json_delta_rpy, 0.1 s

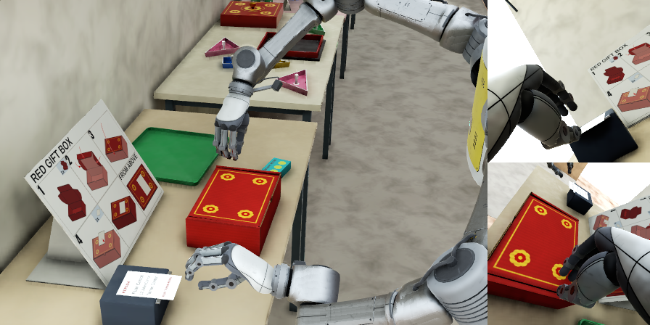R 699 -50 133, 0 0 -100, 25 97 0, 14, tips 16 36 134, 25 65 136, 7 66 136, -11 66 131. L 654 440 108, 86 7 -50, -50 -4 -87, 25, tips 15 -30 134, 25 -71 136, 6 -72 136, -11 -72 131. Base. Camera 342 1422 895, 20 -86 -46, -98 -22 0

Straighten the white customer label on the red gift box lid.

{"left": {"position": {"x": 1.1, "y": 0.0, "z": -1.0}, "grip": 0.23}}
